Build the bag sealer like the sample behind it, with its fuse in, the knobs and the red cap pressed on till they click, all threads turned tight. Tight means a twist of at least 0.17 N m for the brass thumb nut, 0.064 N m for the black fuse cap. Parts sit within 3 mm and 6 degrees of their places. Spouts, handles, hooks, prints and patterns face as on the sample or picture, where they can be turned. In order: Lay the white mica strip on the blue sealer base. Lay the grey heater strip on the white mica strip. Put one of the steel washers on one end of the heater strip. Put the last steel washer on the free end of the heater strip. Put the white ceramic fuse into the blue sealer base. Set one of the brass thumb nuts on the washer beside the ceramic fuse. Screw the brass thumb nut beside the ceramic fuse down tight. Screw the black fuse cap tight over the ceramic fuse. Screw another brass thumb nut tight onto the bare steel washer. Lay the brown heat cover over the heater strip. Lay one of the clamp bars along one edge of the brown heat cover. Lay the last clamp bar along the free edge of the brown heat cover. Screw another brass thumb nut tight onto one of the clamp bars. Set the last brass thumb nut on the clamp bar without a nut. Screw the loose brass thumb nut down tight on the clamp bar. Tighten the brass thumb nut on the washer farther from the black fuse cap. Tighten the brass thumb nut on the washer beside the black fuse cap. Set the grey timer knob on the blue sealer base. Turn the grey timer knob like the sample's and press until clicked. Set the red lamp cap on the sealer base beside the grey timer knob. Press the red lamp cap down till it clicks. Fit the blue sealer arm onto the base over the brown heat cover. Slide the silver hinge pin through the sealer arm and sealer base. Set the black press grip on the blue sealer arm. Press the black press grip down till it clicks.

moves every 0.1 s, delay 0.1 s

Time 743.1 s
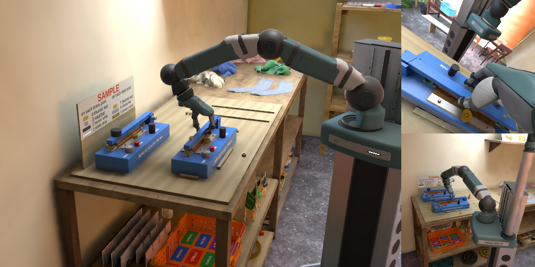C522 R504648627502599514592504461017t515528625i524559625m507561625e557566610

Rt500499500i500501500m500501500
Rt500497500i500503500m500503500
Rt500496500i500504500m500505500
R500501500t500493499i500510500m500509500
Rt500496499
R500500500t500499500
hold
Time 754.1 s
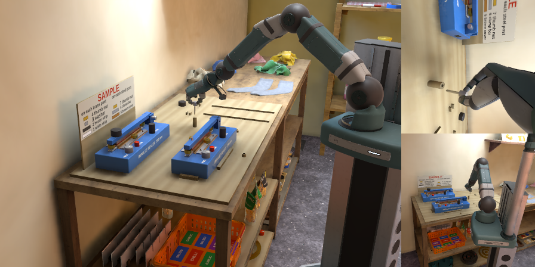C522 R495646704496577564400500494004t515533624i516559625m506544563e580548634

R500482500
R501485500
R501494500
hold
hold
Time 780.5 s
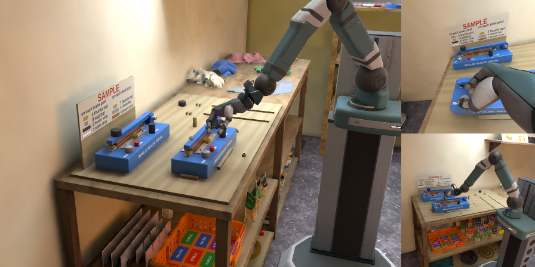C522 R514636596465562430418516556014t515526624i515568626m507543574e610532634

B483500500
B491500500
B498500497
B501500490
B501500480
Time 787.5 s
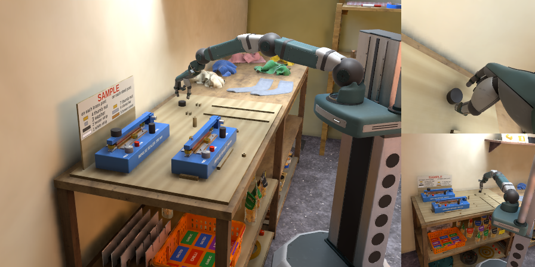C522 R479661776500600500420500559031t515515624i515579626m507543574e573585711

R499516497
R500513499
R500508500
R500504500
R500501500
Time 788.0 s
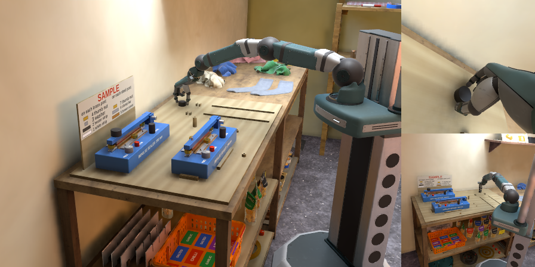C522 R478668775500600500419500559031t515515624i515579626m507543574e572589711

Rt500506500i500494500
hold
Rt500506500i500493500
R500500500t500504500i500493500
Rt500504500i500493500
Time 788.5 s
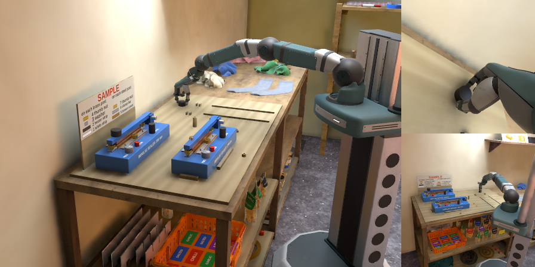C522 R478668775500600500419500559022t515521625i515572626m507543574e572589711

Rt500502500i500496499
Rt500507499i501493498m500500499
Rt501511498i502490497m500500497
hold
Rt501512497i501489497m500500497
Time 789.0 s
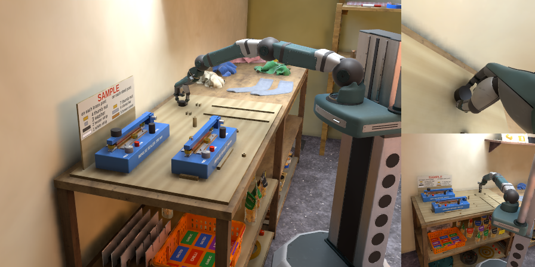C522 R478668775500600500419500559020t515522625i516570625m507543572e572589711

Ri501489498m500500497
Rm500500497
Rm500500497
hold
Ri501488497m500500497
R500498498
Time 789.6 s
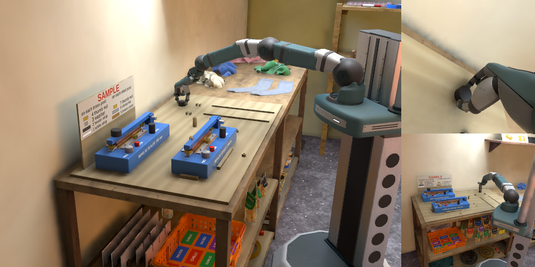C522 R478668775500600500419500559019t516523624i515570626m507543567e572589711

R501492488500499500500
R502484476500497500500m500501498
R504481461501495500500
R505485451500494500500
R505488445500494500500
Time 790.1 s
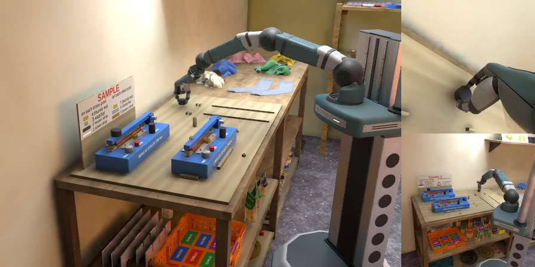C522 R479663765500600500417500556020t516522624i515570625m507544564e573576707

R505489444500493500500
R505489444500493499500
R505489443499493499500
R504489443499492499500
R504489443500492500500
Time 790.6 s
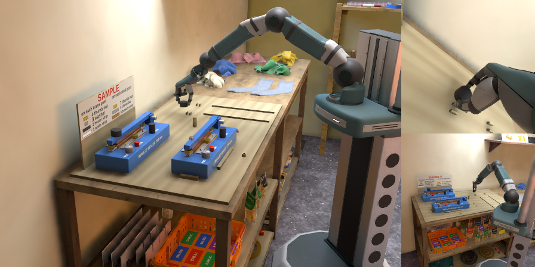C522 R482657737499600500411499545020t516522624i515570625m507544563e576556694

R504489444500492500500
R504489443499492499500
R504490443499491499500
R504490443500491500500t500511498m500501499
R505489443500491500500
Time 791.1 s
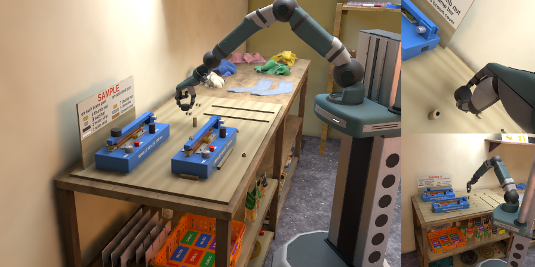C522 R485651707500600500405500530020t516522624i515570625m507544563e580545681

R505489442500490499500
R504489443500490499500
R504489443499490500500
R505489443499490500500
R505490443499490500500
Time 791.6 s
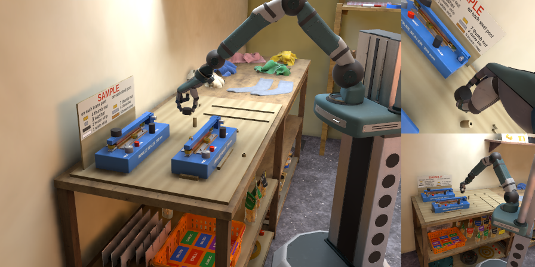C522 R487645678500600500401499513020t516522624i515570625m507545562e585538669

R505489443500490500500
R505489442500490500500
R505489442500490500500
R505490442500490499500
R505489442500489500500
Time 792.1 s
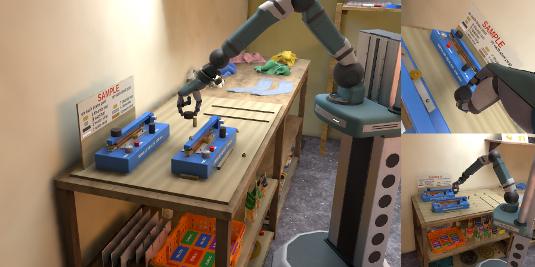C522 R490640649499600500400499494020t516522624i515570625m507545562e589534659

R505489442500489500500
R506489442499490500500
R506490442499490500500
R505493443500490500500
R505498446500491500500
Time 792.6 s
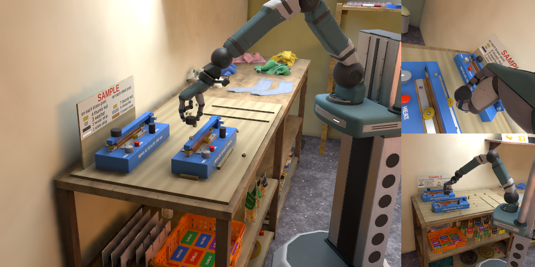C522 R493634619499600500403499475020t516522624i515570625m507545562e592533649

R504508458500493500500
R503516473500496500500
R502513487
hold
R501500499
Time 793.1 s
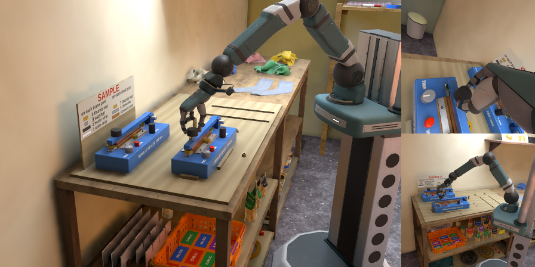C522 R494638601500600500407500464020t516522624i515570625m507545562e589537642

R500500500500500500500
hold
R499503501
R499506501t499511498
R499509501
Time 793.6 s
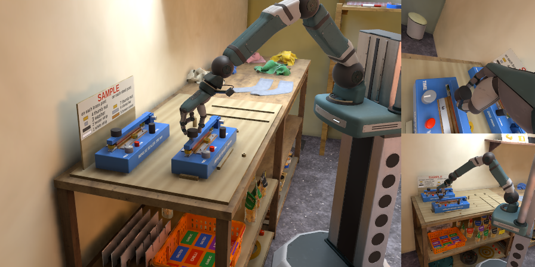C522 R494638601500600500407500464020t516522624i515570625m507545562e589537642

R499509500
hold
R500502500
hold
hold
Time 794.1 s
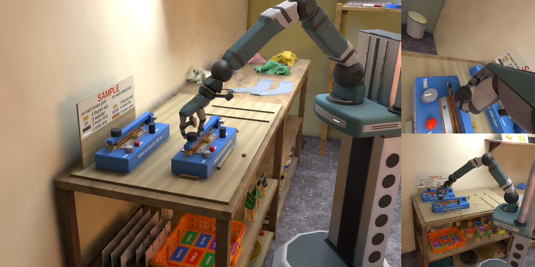C522 R494642601500600500407500464020t514522624i515569625m507545562e587539641

Rt500508499i501491499
Rt500503500i500497500
Rt500499500i500501500
Rt500497500i500503500
Rt500496500i500504500
hold
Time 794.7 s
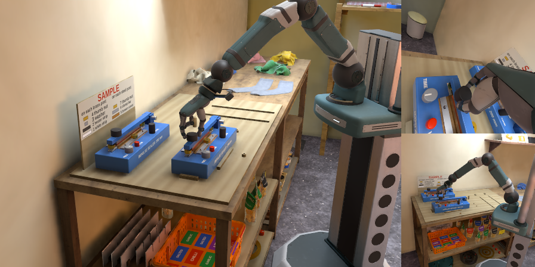C522 R494642601500600500407500464024t514520624i515571626m507545562e587539641

Rt500499500i500503500m500499503
Rt501500500m500498507
Rm500498507
Rm500499507
R500499500m500500505
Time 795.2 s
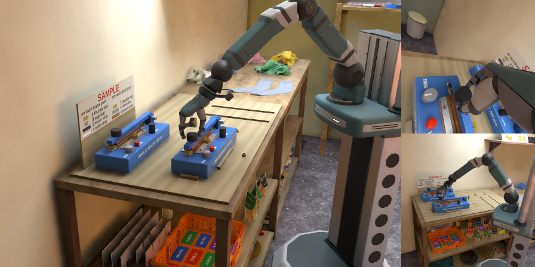C522 R494642601500600500407500464027t515518624i515576626m507543569e587539641

R500496500
R500493500
R500489501m500500501
R501488501
R501492500
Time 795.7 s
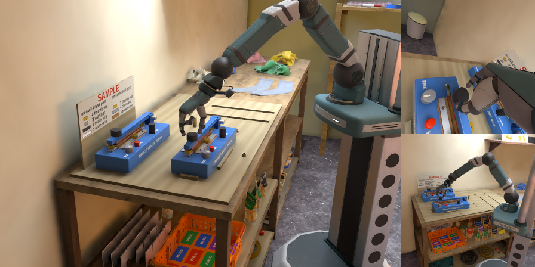C522 R494638601500600500407500464027t515518624i515576626m507543574e588538642

R500497500
hold
Rt500505500i500493500
hold
Rt500505500i500493500
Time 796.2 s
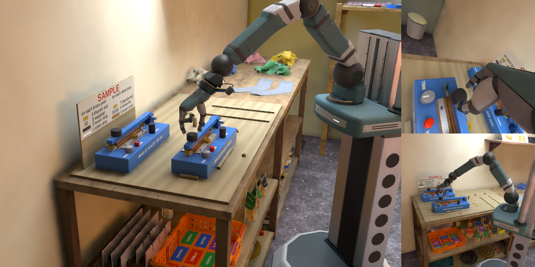C522 R494637601500600500407500464023t515520624i515572626m507543574e589537642

Rt500504500i500492500
Rt500504500i500493500
Rt500504500i501492499
Rt500505500i501492499
Rt500505500i501494500
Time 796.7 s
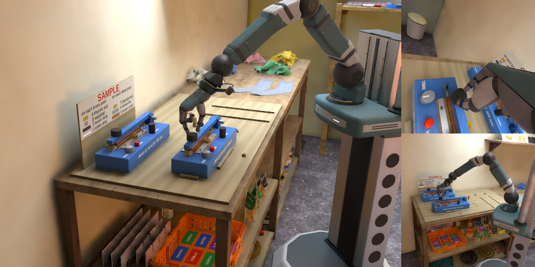C522 R494637601500600500407500464011t515526624i515561626m507543574e589537642

Rt500505500i501495500
Rt500505500i501495500
Rt500505500i501495500
Rt500505500i500496500
Rt500505500
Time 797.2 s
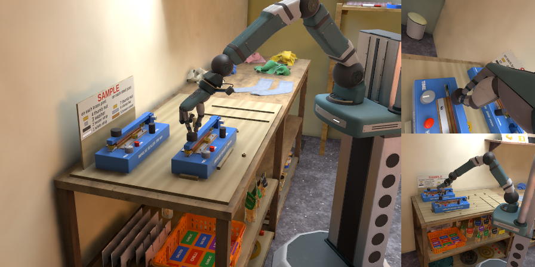C522 R494637601500600500407500464000t515534625i517553626m507543574e589537642

Rt500505500
Rt500505500
Rt500506500i500499500
Rt500504499i501496499
Rt500508497i501491497m500500498
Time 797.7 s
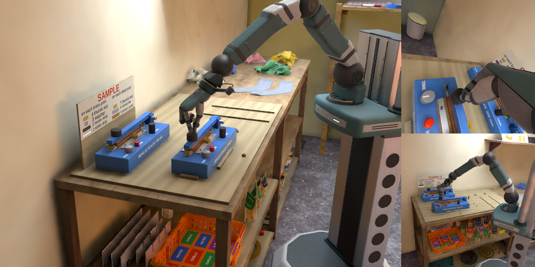C522 R494637601500600500407500464000t515540625i516552626m507543574e589537642

Rt500504498i501495498m500500497
Rm500500497
Rt500503499i500498499m500500498
Ri500501500m499500500
Rm500500501
R500502500t500504499m500500502
R500504500
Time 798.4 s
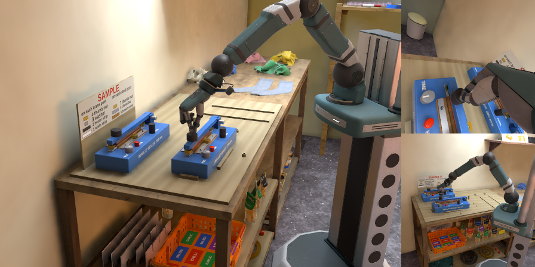C522 R494637601500600500407500464000t515538625i517549625m506543571e589537642

R500506500
R500507500m500500501
R500509500500500500500t501509497i501496498
R500512500t502514495i502491496m500500499
R500513500t502517494i502489495m500500497
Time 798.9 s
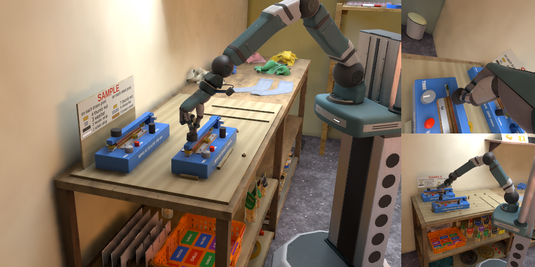C522 R494638601500600500407500464000t514538625i517549625m506543573e589537642

R499515500t503521491i503485492
R499518500t503521491m500500497
R499520501t503522490i504485491m500500497
R498522501t506537479i508469479m500500497
R498523500m500500497
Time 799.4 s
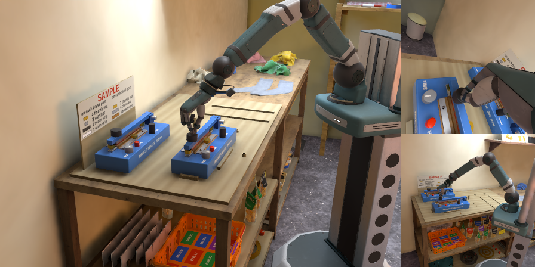C522 R495638601499600500407499464000t514540623i517548624m506543569e588538642

R497503499m500500497
Rt507536481m500500497
Ri507469480m500501498
Rt510522488i504484489m500501498
Ri503487491
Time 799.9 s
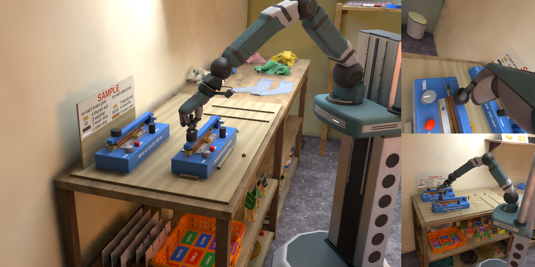C522 R494639601500600500407500464000t509555617i520532616m506545564e588538642

hold
R500498501t509518490m500500498
R501494502t508511494i503492495
R500490501t506504498i501499500m500501497
R500486500t506497501i501506503
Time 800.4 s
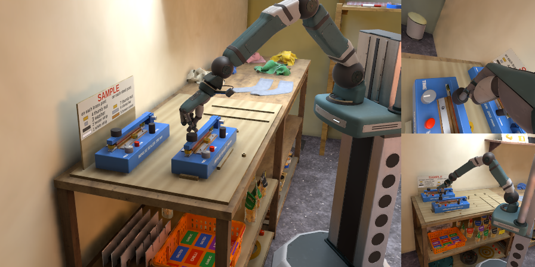C522 R494638601500600500407500464000t509556617i520534618m506546564e589537642

R500484500t505490504i500512505m500501498
R500490500t505488505i500513505m500499500
R500497500t504490505m500498503
Rm500497504
Rt503492504i500509504m500498504
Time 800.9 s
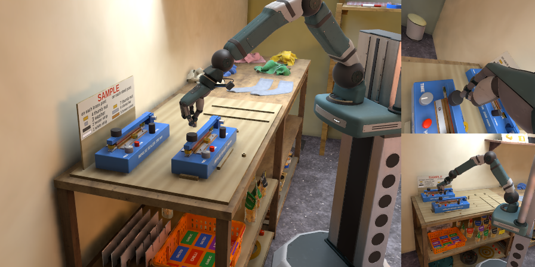C522 R494633601500600500407500464000t509549619i520541621m506546562e591535643

Rt503492503i501509503m500499503
Ri502508504m500500503
R502499502t503486504i501513504
R505498505t501464506i500533506m500500504
R507497507500501500500t500450502i500551501m500500506
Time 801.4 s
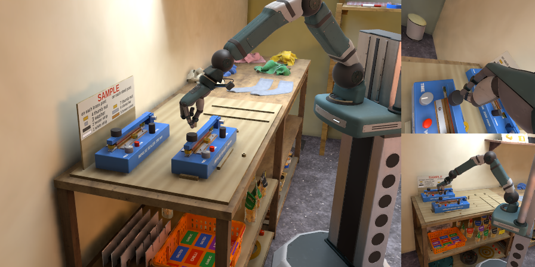C522 R494633602500600500407500464000t510542622i521550625m506544567e591535643

R507497508t502454497i499548496m500500506
R507496507i497529494
R507496507500501500500t503488497
R507497507t502497499i497504498
R507497507
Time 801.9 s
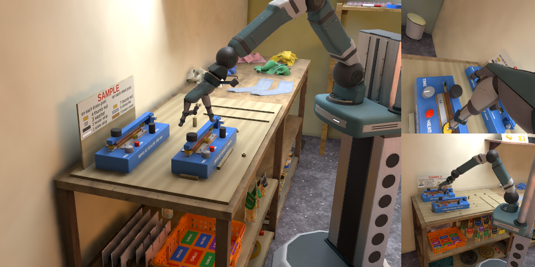C522 R498631605500600500406500466072t513487623i518605624m506544574e595532645

R507497507
R507497507500501500500i499503499
R507497507i499503499
R507497507500501500500t501501500
R507496508
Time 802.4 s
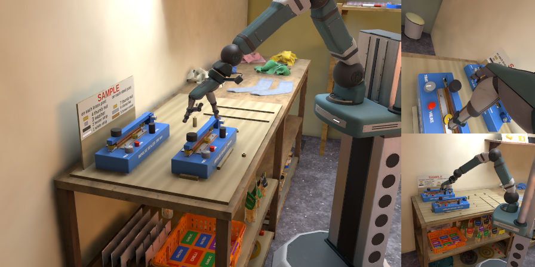C522 R502629609499600500406499467072t514487622i516605624m506544574e598529647

R506496508500501500500
R507497507
R507497507500501500500
R507497507
R506497507500501500500
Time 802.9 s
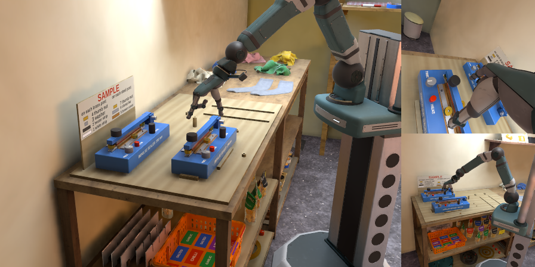C522 R505628613499600500405499468072t515488622i516606624m506544574e602527649

R507497507
R507497507500501499500
R507496507
R507496508500501500500
R507497508500501500500
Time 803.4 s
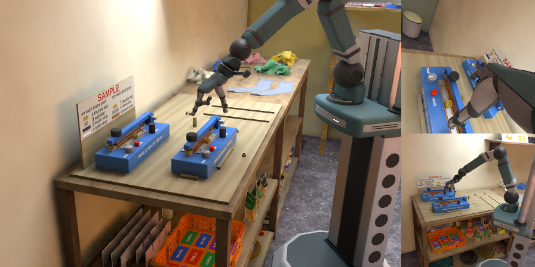C522 R509626616500600500405500470072t515488622i516606624m506544574e606525651

R507497507
R506497507500501500500
R506496507500501500500
R507496507
R507497507500501500500
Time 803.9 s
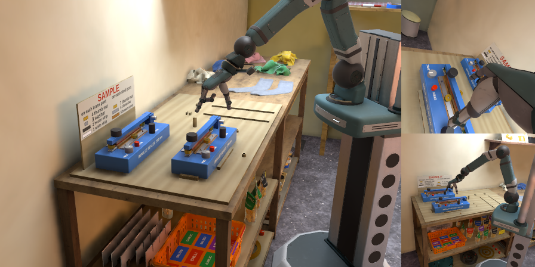C522 R513624620499600500404499472072t515488622i516606624m506544574e610523653

R507497507
R507497508500501500500
R507497508500501499500
R507497507500501499500
R505497505
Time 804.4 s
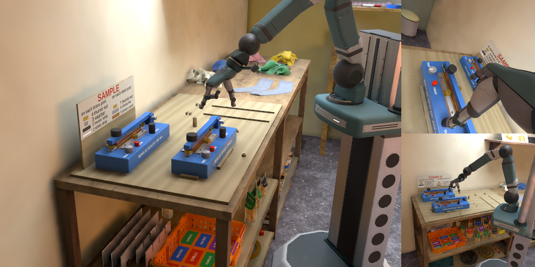C522 R516622624499600500404499474072t515488622i516606624m506544574e615521655

hold
R500500501500500500500
hold
hold
hold
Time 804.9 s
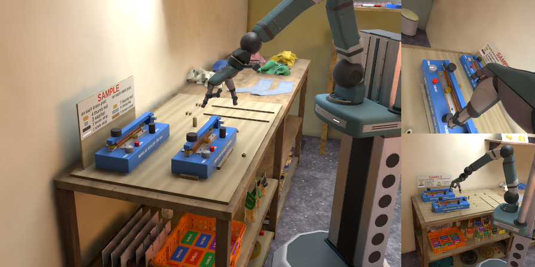C522 R518622625500600500403500474072t515488622i516606624m506544574e616521655

hold
hold
hold
hold
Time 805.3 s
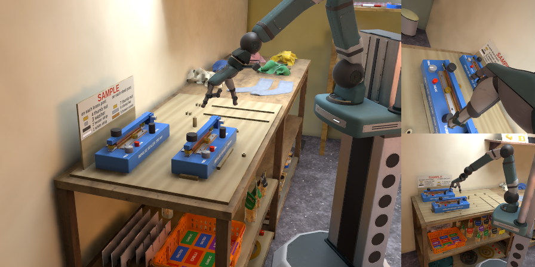C522 R518622625500600500403500474072t515488622i516606624m506544574e616521655

hold
hold
hold
hold
hold
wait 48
done
